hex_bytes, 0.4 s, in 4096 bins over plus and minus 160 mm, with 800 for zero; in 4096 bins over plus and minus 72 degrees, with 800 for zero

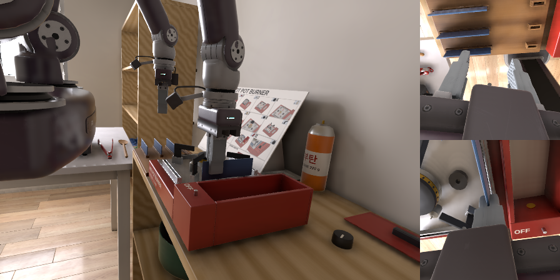R 21 161 474, 1 100 0, 41 0 -91, 2. L -149 84 800, 0 100 -1, 16 -1 -99, 55. Base. Camera 262, 2 22 98, 100 -7 0

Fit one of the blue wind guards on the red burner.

8107FA83F7F98097FFFF4800800800800800800699800800800
